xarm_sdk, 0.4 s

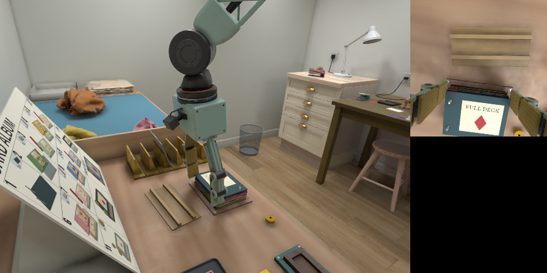R 664 -631 847, -11 0 -99, 0 -100 0, 124. Base. Camera 927 -168 1218, -45 -80 -40, -88 48 3
arm.set_servo_cartesian([663.9, -631.3, 847.3, -179.9, 6.1, -0.2])
arm.set_gripper_position(600)
base.move(0.0, 0.0, 0.0)

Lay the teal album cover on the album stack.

arm.set_servo_cartesian([663.8, -631.2, 847.1, -179.9, 6.1, -0.2])
arm.set_gripper_position(664)
